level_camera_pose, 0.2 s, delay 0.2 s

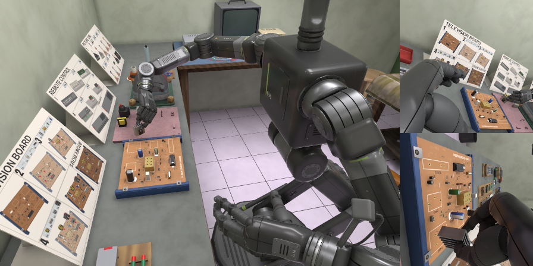R -245 587 849, -49 75 -44, 67 0 -74, 6, tips 15 31 124, 16 60 126, 6 44 65, -10 41 59, -22 41 53. L 90 404 324, -23 27 93, 97 7 22, 96, tips 15 12 123, 21 -106 124, 4 -106 125, -13 -107 122, -28 -104 102. Base. Camera 685, 0 60 80, 100 1 0
R439647462451575456567500426006t500500500i500500500m500500500r500500500l500500500 L523601331477527593597507522096t500500500i500500500m500500500r500500500l500500500 B500500500

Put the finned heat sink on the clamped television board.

R445648459480576438595500468000t501507498i501493498m500500501r500500501
